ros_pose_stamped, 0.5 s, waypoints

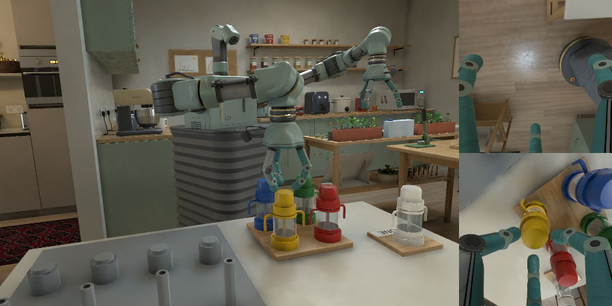R 573 -300 172, 0 0 -100, 3 100 0, 43, tips 0 -31 145, 24 18 145, -26 11 144. L 527 339 336, 0 0 -100, 0 -100 0, 142, tips 0 82 147, 71 -41 147, -71 -41 147. Base. Camera 1006 -870 373, -72 67 -17, 68 73 -4
right_pose: {position: {x: 0.5731, y: -0.3001, z: 0.1719}, orientation: {x: -0.014, y: -1.000, z: 0.002, w: 0.000}}
right_gripper: {position: 0.0434}
right_thumb: {thumb_x: 0.0000, thumb_y: -0.0306, thumb_z: 0.1454}
right_index: {index_x: 0.0236, index_y: 0.0182, index_z: 0.1448}
right_middle: {middle_x: -0.0264, middle_y: 0.0114, middle_z: 0.1443}
left_pose: {position: {x: 0.5265, y: 0.3393, z: 0.3361}, orientation: {x: 1.000, y: 0.000, z: -0.001, w: 0.000}}
left_gripper: {position: 0.1421}
left_thumb: {thumb_x: 0.0000, thumb_y: 0.0820, thumb_z: 0.1466}
left_index: {index_x: 0.0711, index_y: -0.0410, index_z: 0.1465}
left_middle: {middle_x: -0.0711, middle_y: -0.0410, middle_z: 0.1465}
base: {forward: 0.0000, left: 0.0000, turn_left: 0.000}

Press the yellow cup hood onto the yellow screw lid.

right_pose: {position: {x: 0.5118, y: -0.2903, z: 0.2584}, orientation: {x: -0.013, y: -1.000, z: 0.003, w: 0.001}}
right_gripper: {position: 0.0487}
right_thumb: {thumb_x: 0.0000, thumb_y: -0.0327, thumb_z: 0.1463}
right_index: {index_x: 0.0270, index_y: 0.0169, index_z: 0.1458}
right_middle: {middle_x: -0.0285, middle_y: 0.0156, middle_z: 0.1465}
left_pose: {position: {x: 0.5260, y: 0.3395, z: 0.3362}, orientation: {x: 1.000, y: 0.000, z: -0.001, w: 0.001}}
